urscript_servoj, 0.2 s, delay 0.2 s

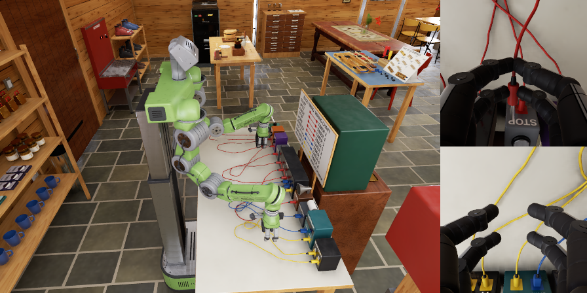R joints 34 -18 62 71 117 151 -7, 400 -413 898, 0 0 -100, 0 100 0, 31, tips 18 -23 147, 18 23 146, -18 23 147, -18 -24 147. L joints 4 -20 81 51 65 -154 -26, 469 229 934, -6 0 -100, -6 100 1, 0, tips 19 4 145, 18 -5 145, -18 -11 145, -18 11 145. Torso joints 728. Base. Camera 170 -1158 1918, 2 82 -57, 100 -5 -3
servoj([0.5943, -0.3150, 1.0758, 1.2350, 2.0462, 2.6371, -0.1203]) # right
rq_move(193) # right
set_thumb([0.018, -0.023, 0.147]) # right
set_index([0.018, 0.023, 0.146]) # right
set_middle([-0.018, 0.023, 0.147]) # right
set_ring([-0.018, -0.024, 0.147]) # right
servoj([0.0783, -0.3517, 1.4073, 0.8977, 1.1270, -2.6836, -0.4622]) # left
rq_move(255) # left
set_thumb([0.019, 0.004, 0.145]) # left
set_index([0.018, -0.005, 0.145]) # left
set_middle([-0.018, -0.011, 0.145]) # left
set_ring([-0.018, 0.011, 0.145]) # left
set_torso([0.728])
set_base([0.000, 0.000, 0.0000])

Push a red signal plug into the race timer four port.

servoj([0.5954, -0.3116, 1.0607, 1.2424, 2.0561, 2.6260, -0.1120]) # right
rq_move(194) # right
set_thumb([0.018, -0.024, 0.147]) # right
set_ring([-0.018, -0.023, 0.146]) # right
servoj([0.0333, -0.3992, 1.4193, 0.9244, 1.0906, -2.6327, -0.4668]) # left
set_thumb([0.019, -0.026, 0.123]) # left
set_index([0.018, 0.038, 0.109]) # left
set_middle([-0.018, 0.033, 0.112]) # left
set_ring([-0.018, -0.034, 0.111]) # left
set_torso([0.731])
set_base([0.000, 0.000, -0.0005])
